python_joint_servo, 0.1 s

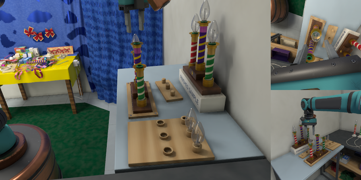R joints 2 15 74 0 91 58, 807 -42 276, 0 0 -100, 87 50 0, 50. Camera 739 -896 430, 5 89 -45, 99 -9 -6
arm.servo_j([0.041, 0.260, 1.284, -0.007, 1.594, 1.009])
arm.gripper.move(0.050)

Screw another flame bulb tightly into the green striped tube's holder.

arm.servo_j([0.098, 0.291, 1.172, -0.006, 1.677, 0.611])
